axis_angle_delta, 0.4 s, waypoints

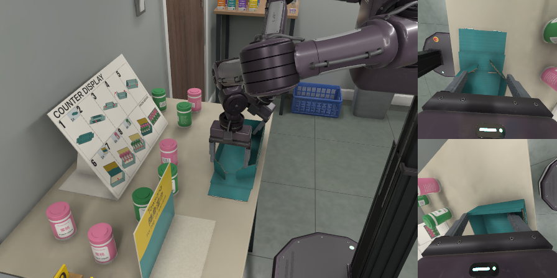R 427 -101 50, 45 -11 -89, -86 20 -46, 90. L 435 140 62, 2 -1 -100, 100 -2 2, 90. Base. Camera 294 966 712, 20 -80 -57, -97 -24 0

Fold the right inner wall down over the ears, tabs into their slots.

right position: 0.2 -0.8 -0.4; rotation: -0.04 -0.17 0.98 4.2
left position: -0.5 0.1 -0.8; rotation: 0.25 0.96 -0.11 1.1; gripper: 9.0
base: 0.0 0.0 0.0
